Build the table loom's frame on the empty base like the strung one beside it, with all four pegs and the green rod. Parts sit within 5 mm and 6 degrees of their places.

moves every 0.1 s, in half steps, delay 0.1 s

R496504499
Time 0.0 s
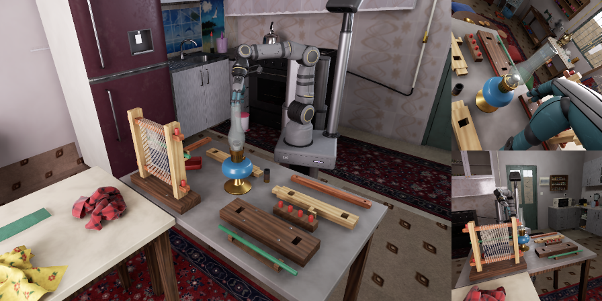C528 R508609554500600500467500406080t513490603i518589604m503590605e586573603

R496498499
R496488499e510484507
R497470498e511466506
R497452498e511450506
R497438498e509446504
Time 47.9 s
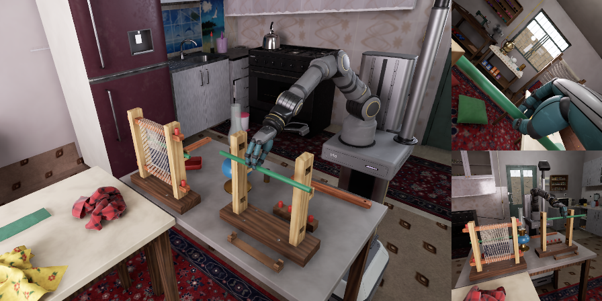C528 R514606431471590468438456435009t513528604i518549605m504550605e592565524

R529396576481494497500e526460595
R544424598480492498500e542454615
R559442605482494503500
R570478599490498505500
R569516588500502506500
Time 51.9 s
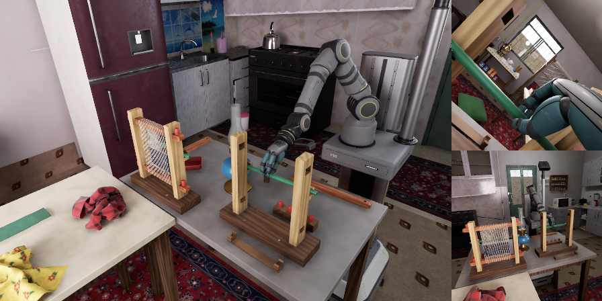C528 R527633456466586463440450438009t514527604i518549605m504550605e596558539

hold
hold
hold
Rt501509498i499494498
Rt500503499i500498499m500499499
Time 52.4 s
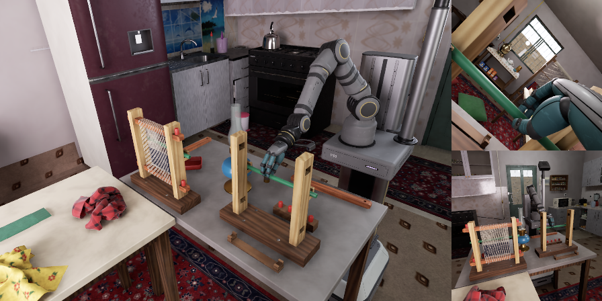C528 R526633456466586463440450438009t514527604i518549605m504550605e595559539

Rt500499500i500501500m500501500
hold
Rt501498500i500502500m500502500
Rt501498500i500502500m500503500
Rt500495500i500506500m500506500
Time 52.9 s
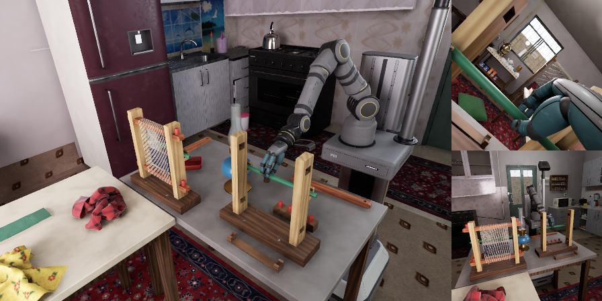C528 R526633456466586463440450438013t514525604i518551605m504551605e595559539

Rt499494500i500509500m500508500
hold
Rt499497500
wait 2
R500500500
R506490505
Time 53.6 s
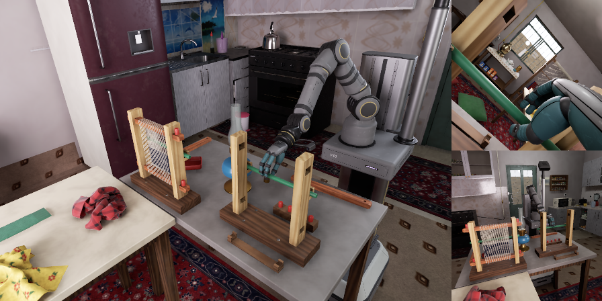C528 R526633456466586463440450438028t513519604i518560605m504560605e595559539

R511474512
R515456519
R515440519501500501500
R503426508
R487410494
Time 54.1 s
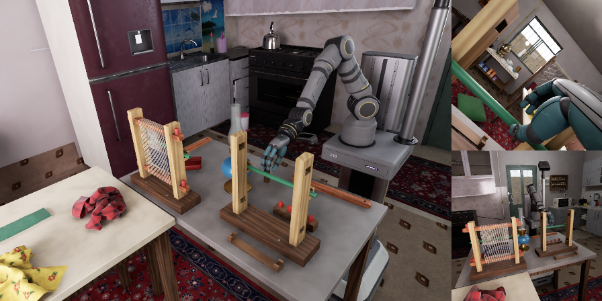C528 R529625459466586463440450438028t513519604i518560605m504560605e603554542

R475394480501502501500
R469382475
R474378475
R480384477499500499500
R489400482
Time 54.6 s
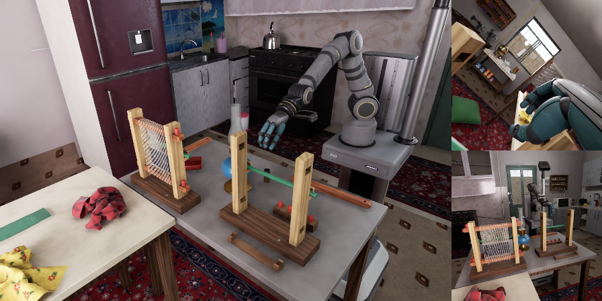C528 R525605455465587464440450438028t513519604i518560605m504560605e607552542

R495418488499498499500
R499440492
R500458494
R500478497
hold
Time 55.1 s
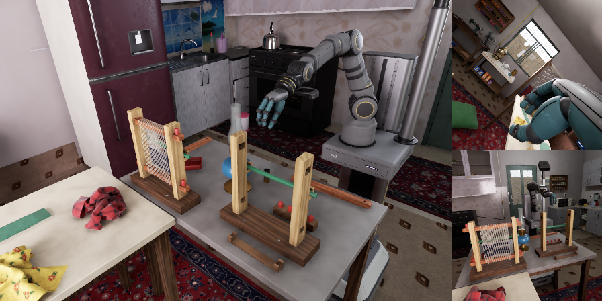C528 R524588453466587463440450438028t513519604i518560605m504560605e608551543

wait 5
R497504500
hold
hold
hold
hold
B500495500
B500486500
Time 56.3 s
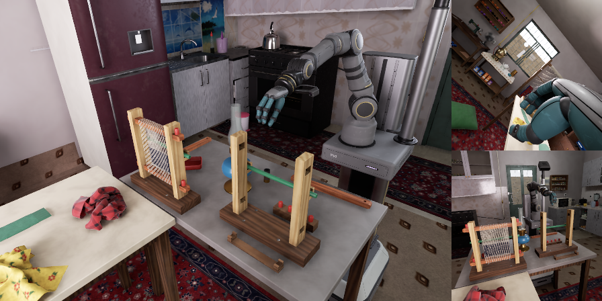C528 R523586453466586463440450438028t513519604i518560605m504560605e608551543

B500475500
B500464500
B499454500
B499445500
B499438500
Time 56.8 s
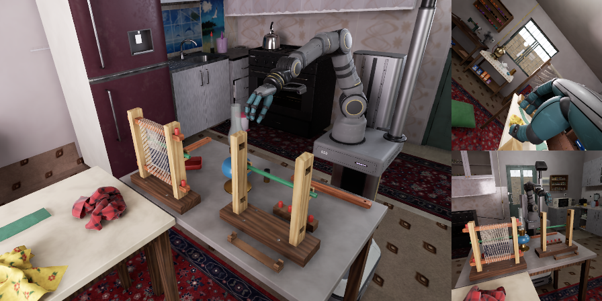C528 R514586461466587463440450438028t513519604i518560605m504560605e598551552

B499432500
B499428500
B499425499
B500425500
B499427500
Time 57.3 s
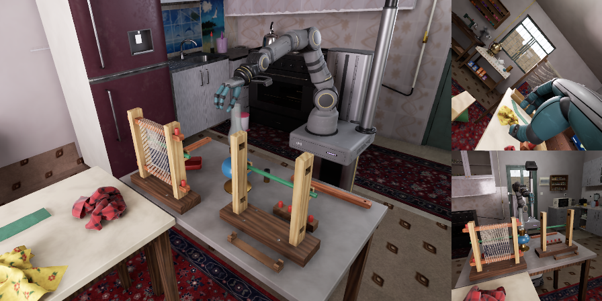C528 R490586486466586463440450438028t513519604i518560605m504560605e573552575

B499431500
B500436501
B500442500
B499450500
B499460500
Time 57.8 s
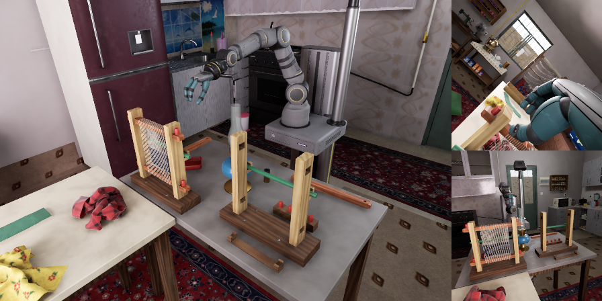C528 R465586508466586463440450438028t513519604i518560605m504560605e549552599

B499471500
B500482500
hold
hold
hold
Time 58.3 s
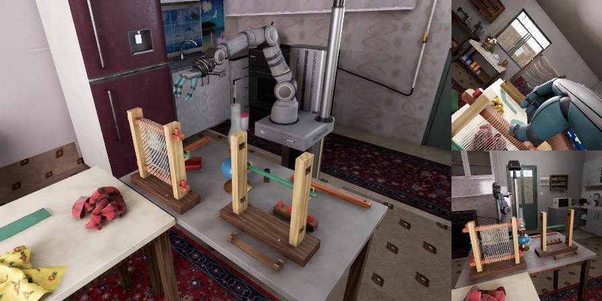C528 R456586517466586463440450438028t513519604i518560605m504560605e539552608

hold
hold
hold
hold
R492518512501504493500t500496500i500503500m500504500
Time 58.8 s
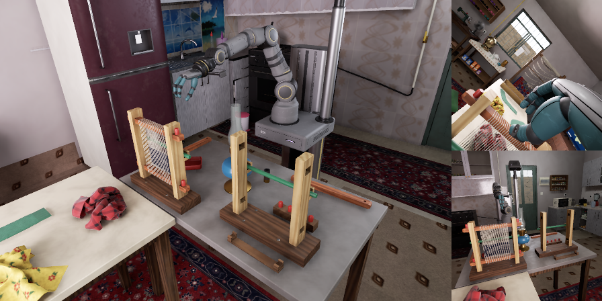C528 R456586517466586463440450438028t513519604i518560605m504560605e539552608

R489532528502510483500t500492500i500507500m500508500
R482554548502518470500
R478566561505524461500
R475586577507532453500
R471598587510538447500
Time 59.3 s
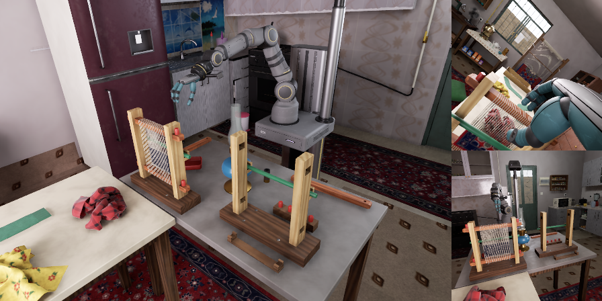C528 R454595525477592468427462444043t513511604i518567605m504568605e539552608

R470606594514544445500
R469608595518546446500
R470606597522550450500
R469606595524552455500
R470606594529554459500
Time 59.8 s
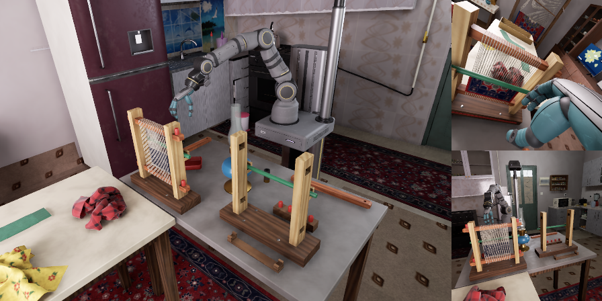C528 R449616545505598481405499470043t513511604i518567605m504568605e534554607

R472606592533554463500
R472606592538554467500
R473604591541554472500e450542469
R471604590544554480500
R473604588547552486500
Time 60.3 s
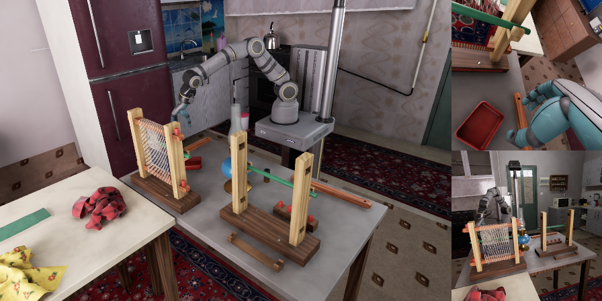C528 R445638565526596498404526512043t513511604i518567605m504568605e524562601

R474604587552552493500
R475602585554550497500
R478594579553544504500
R479586572550538507500
R482572559543530509500
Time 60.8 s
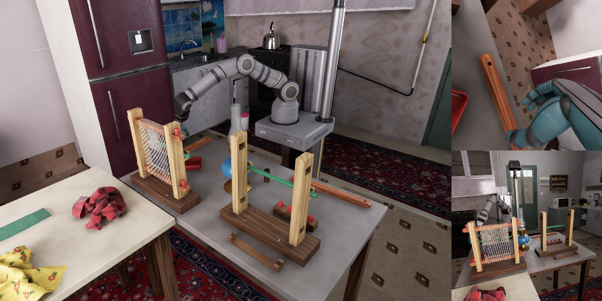C528 R441658584534592522417518553043t513511604i518567605m504568605e512577592

R484562548536524508500
R488546535526518507500
R490534523517512505500
R494520513
hold
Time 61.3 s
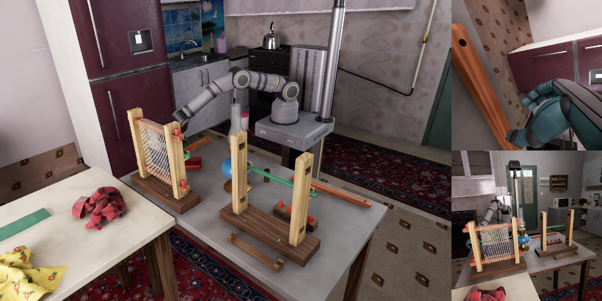C528 R439668593534587536426501568043t513511604i518567605m504568605e507590586

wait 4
R496504499
R494504498
hold
hold
hold
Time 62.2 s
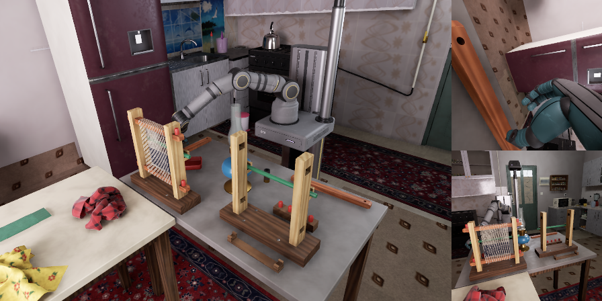C528 R438668594534587536427500568043t513511604i518567605m504568605e507592585

R496512499
R496522499500502500500
R496534499
R494540500
R494546500
R494546500
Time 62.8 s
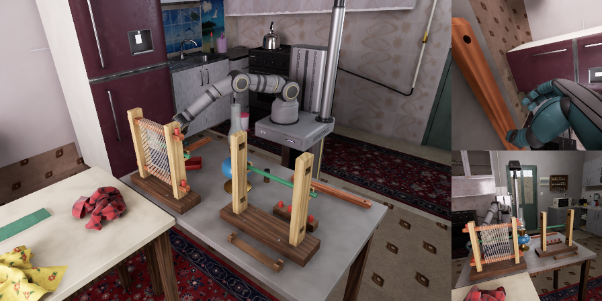C528 R438672593534587536427500569043t513511604i518567605m504568605e506595585

R496544499
R496538499
R496528499501500501500
R496520499
hold
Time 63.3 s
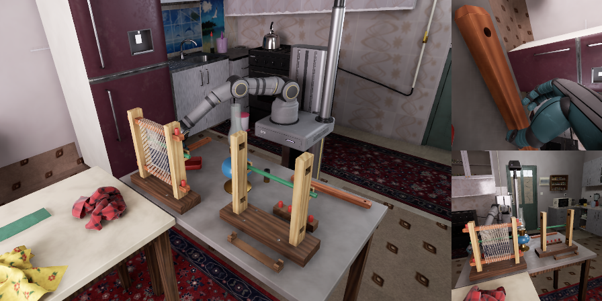C528 R438680593534587536427500569043t513511604i518567605m504568605e505600584

hold
hold
Rt500503500i500497500m500498500
Rt500506500i500495500m500495500
hold
Rt500505500i500495500m500496500
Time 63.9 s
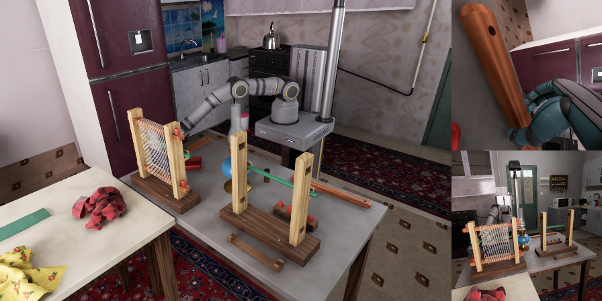C528 R438681593534587537427499569037t513514604i518564605m504565605e505601584

Rt500504500i500495500m500496500
Rt500504500i500495500m500496500
Ri500495500m500496500
Rt499504500i500495500m500496500
Rt499501500i500495500m500496500
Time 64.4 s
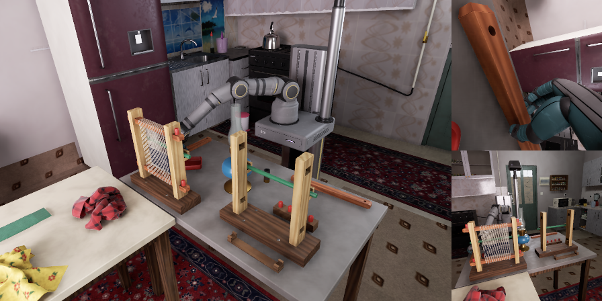C528 R438681593534587537427499569026t513519604i518557605m504559605e505601584

Rt500499500i499500500m500496500
Rm500496501
Ri500501500m500496501
Rt500505499i500496499m500500499
Rt501514497i500491498m500498498
Rt502521494i500487496m500496497
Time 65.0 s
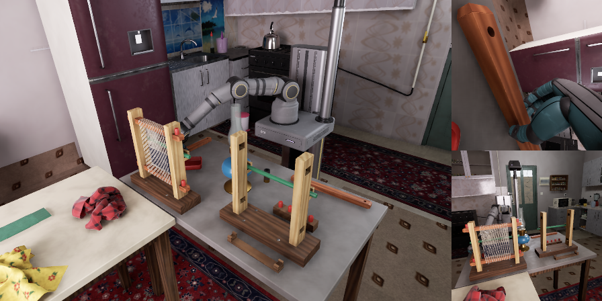C528 R438681593534587537427499569024t513518605i518556605m504555606e505601584

Rt502522494i500487496m500494498
Ri499486496m500493498
R496496499i499486495
R496488499
R496472499
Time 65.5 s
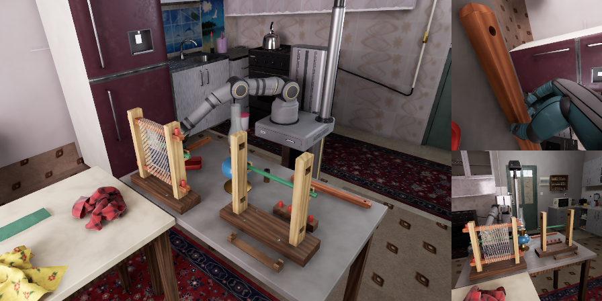C528 R438681593534587537427499569020t513521604i518554605m503555605e505601584

R496460499e505460507
R494444500
R497432503
R509428514500500497500
R521430527
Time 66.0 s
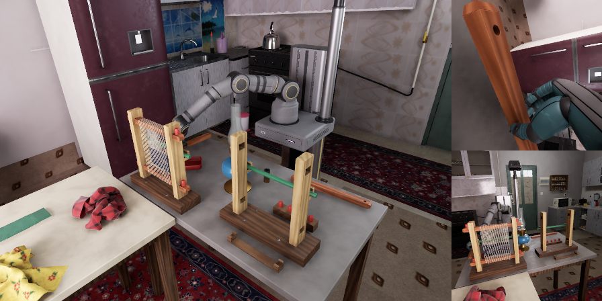C528 R438671594534587537427499569020t513521604i518554605m503555605e506594586

R537446543
R549464557
R558478564
R561484567
R561486567
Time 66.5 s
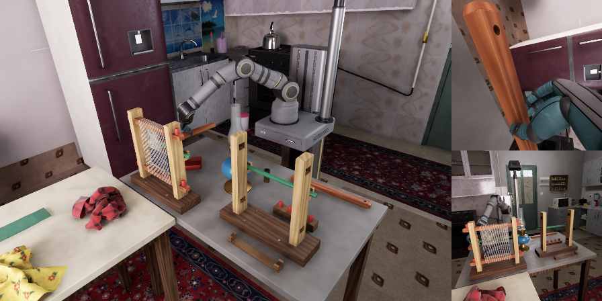C528 R446660602534587537427500569020t513521604i518554605m503555605e513578590

R561486567
R561486567
R559486569
R556486566
R555486562e549454530
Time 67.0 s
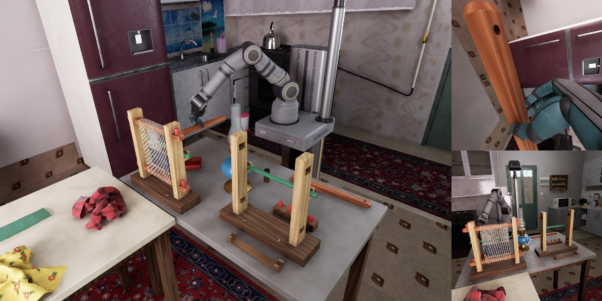C528 R460656617534587537427500569020t513521604i518554605m503555605e522565595

R549488554e546460527
R541492547e541466523
R530494535e534474516
R521496527
hold
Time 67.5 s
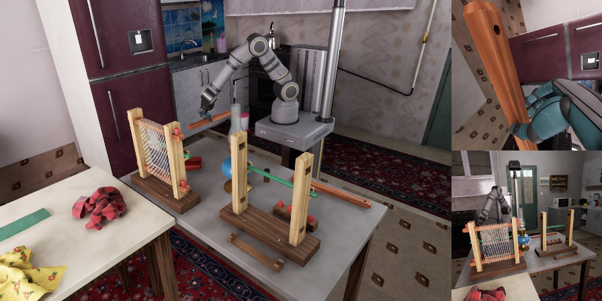C528 R470654628534587537427500569020t513521604i518554605m503555605e529558600

hold
R499504501
hold
hold
Rt501520494m500493497
B500502500
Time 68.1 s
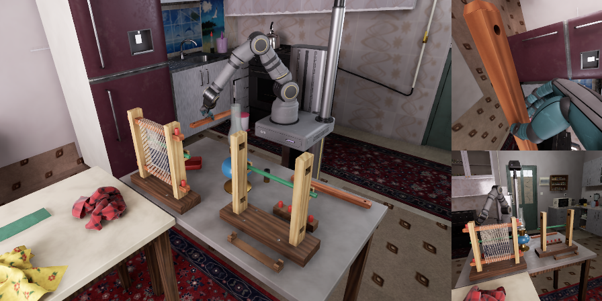C528 R472653630535586537427500569020t513521604i518554605m503555605e530557601

B500506500
B500512500
B500519500
B500526500
B501533500
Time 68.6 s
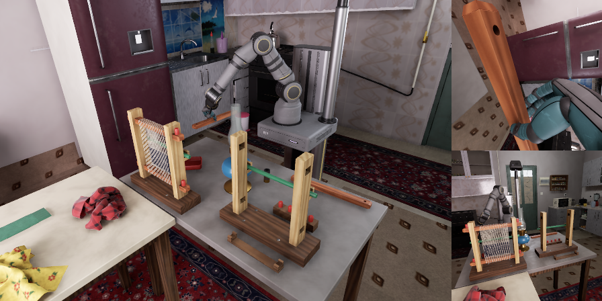C528 R476653626535586537427500569020t513521604i518554605m503555605e533557598

B501540500
B501546500
B500551500
R497502500 B501556500
B501561499
